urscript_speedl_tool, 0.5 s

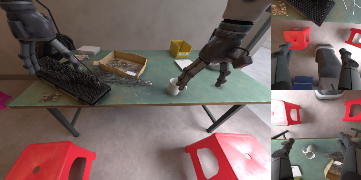R 226 212 262, 0 100 0, -100 0 -5, 120, tips 0 -69 146, 12 68 147, -12 68 147. L -258 171 286, 0 100 0, 100 0 4, 126, tips 0 75 145, 12 -74 147, -12 -74 147. Camera 488, 1 68 73, 100 -1 0

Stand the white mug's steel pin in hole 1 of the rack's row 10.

speedl(in_tool([-0.102, -0.042, 0.046, -0.04, -0.05, -0.34]), a=5) # right
rq_move(79) # right
set_thumb([0.000, 0.015, 0.000]) # right
set_index([0.000, -0.033, 0.000]) # right
set_middle([0.000, -0.033, 0.000]) # right
speedl(in_tool([-0.039, -0.109, 0.001, 0.00, 0.00, 0.00]), a=5) # left
rq_move(0) # left
set_thumb([0.000, 0.000, 0.000]) # left
set_index([0.000, 0.000, 0.000]) # left
set_middle([0.000, 0.000, 0.000]) # left
